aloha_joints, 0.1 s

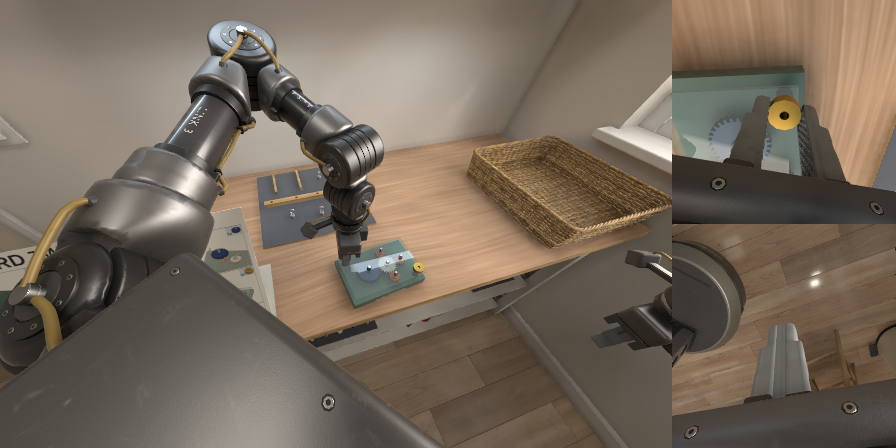R joints 121 40 -124 120 -67 13 -57, 463 -293 960, 0 0 -100, 69 -73 0, 0. L joints 108 28 -113 134 -69 2 142, 390 197 909, 0 0 -100, 78 63 0, 24. Torso joints 698. Base. Head 33 49. Camera 115 43 1391, 55 36 -75, 55 -83 0
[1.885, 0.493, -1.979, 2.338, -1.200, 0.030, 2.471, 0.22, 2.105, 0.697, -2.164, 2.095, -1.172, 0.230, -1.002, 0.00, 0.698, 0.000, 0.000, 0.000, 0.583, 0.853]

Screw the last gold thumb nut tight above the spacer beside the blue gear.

[1.879, 0.499, -1.974, 2.345, -1.201, 0.019, 2.299, 0.12, 2.106, 0.697, -2.164, 2.095, -1.172, 0.230, -1.003, 0.00, 0.697, 0.000, 0.000, 0.000, 0.583, 0.853]
